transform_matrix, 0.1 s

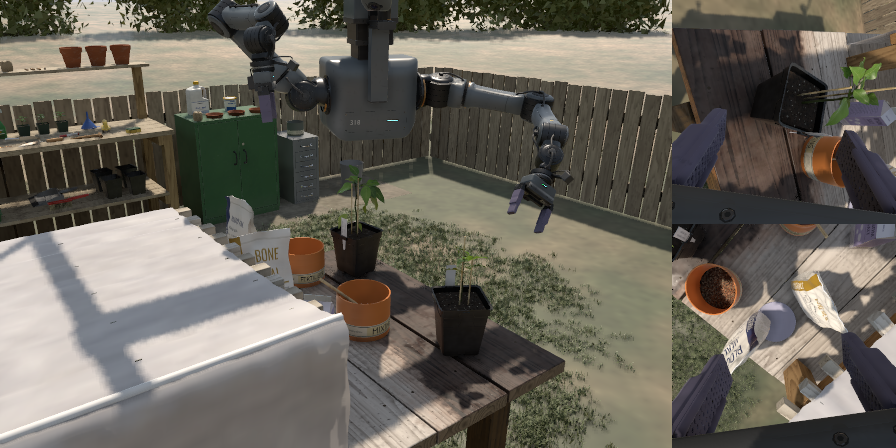R 356 -395 1522, 11 7 -99, 97 -24 10, 94. L 638 280 1253, 49 -55 -68, -9 -81 59, 94. Base. Camera 2015 -582 1839, -91 21 -36, 22 97 0
right matrix: 0.227 0.967 0.115 0.356 0.969 -0.236 0.070 -0.395 0.095 0.095 -0.991 1.522; gripper: 0.094
left matrix: 0.867 -0.094 0.490 0.638 0.223 -0.805 -0.549 0.280 0.446 0.585 -0.677 1.253; gripper: 0.094
base: 0.000 0.000 0.000

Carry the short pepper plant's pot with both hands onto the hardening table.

right matrix: 0.227 0.967 0.116 0.356 0.969 -0.236 0.070 -0.395 0.095 0.096 -0.991 1.523
left matrix: 0.870 -0.118 0.480 0.644 0.173 -0.837 -0.519 0.263 0.463 0.534 -0.707 1.254
